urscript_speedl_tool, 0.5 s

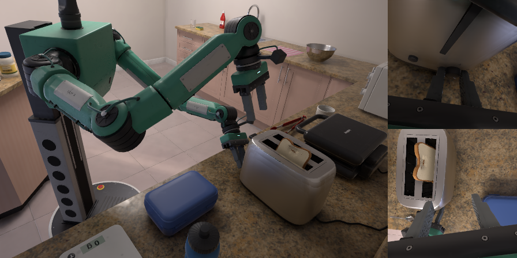R 189 314 603, 31 94 -15, -62 8 -78, 60. L 215 608 725, 30 62 -73, -78 -28 -56, 23. Camera 648, 3 53 84, 100 -5 0

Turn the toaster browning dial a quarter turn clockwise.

speedl(in_tool([0.000, 0.000, 0.000, 0.00, 0.00, 0.00]), a=5) # right
rq_move(117) # right
speedl(in_tool([-0.002, 0.002, -0.001, 0.46, -0.01, 0.54]), a=5) # left
rq_move(254) # left
